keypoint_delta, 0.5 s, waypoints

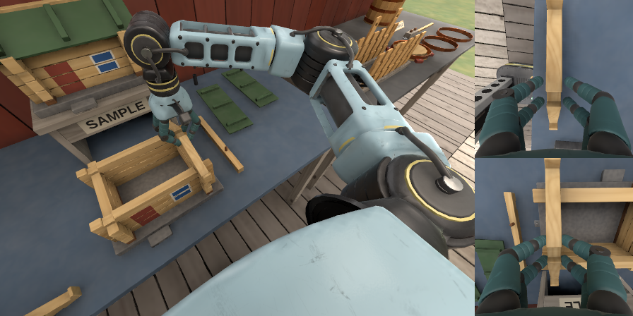R -146 356 328, -2 100 -1, -81 -2 -58, 15, tips 18 -15 129, 19 16 130, -19 16 130, -19 -15 130. L -461 475 -88, 0 100 0, -68 0 74, 30, tips 19 23 131, 19 -23 131, -19 -23 131, -19 23 131. Base. Camera 1337, 0 81 58, 100 0 0

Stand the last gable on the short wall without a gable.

R501499500514501511484500490t500490501i500509500m500509500r500489500 L500500500518501479482501519t500484495i500523491m500523491r500476491 B500500500
